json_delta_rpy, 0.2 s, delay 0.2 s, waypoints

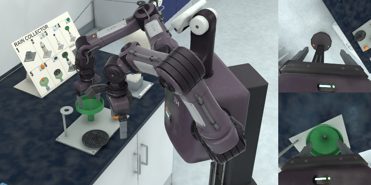R 308 -581 109, 0 0 -100, -90 -44 0, 86. L 302 -61 379, 0 0 -100, 0 -100 0, 110. Base. Camera 572 1089 1319, -23 -79 -57, -96 29 -1

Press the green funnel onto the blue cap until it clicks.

{"right": {"position": {"x": 0.2, "y": 0.1, "z": -7.1}, "rotation": {"roll": -0.1, "pitch": -0.2, "yaw": -0.2}}, "left": {"position": {"x": 0.1, "y": 0.3, "z": 0.0}, "rotation": {"roll": -0.1, "pitch": -0.1, "yaw": 0.0}}, "base": {"forward": 0.4, "left": 0.1, "turn_left": 0.0}}
